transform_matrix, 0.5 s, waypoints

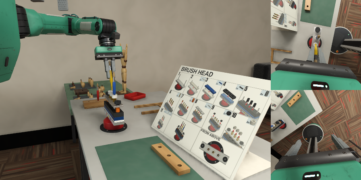R 396 -152 453, 0 0 -100, 0 -100 0, 110. L 438 299 227, 12 -28 -95, -92 -38 0, 12. Base. Camera 574 -591 381, -4 97 -24, 100 4 -1
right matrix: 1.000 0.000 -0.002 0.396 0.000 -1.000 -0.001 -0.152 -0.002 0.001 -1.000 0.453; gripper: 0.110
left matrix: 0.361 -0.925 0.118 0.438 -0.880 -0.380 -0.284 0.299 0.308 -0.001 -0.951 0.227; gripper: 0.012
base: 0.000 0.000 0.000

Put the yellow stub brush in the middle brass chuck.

right matrix: 1.000 0.000 -0.001 0.396 0.000 -1.000 -0.001 -0.152 -0.001 0.001 -1.000 0.453
left matrix: 0.362 -0.925 0.118 0.437 -0.880 -0.380 -0.284 0.299 0.308 -0.001 -0.952 0.217; gripper: 0.000
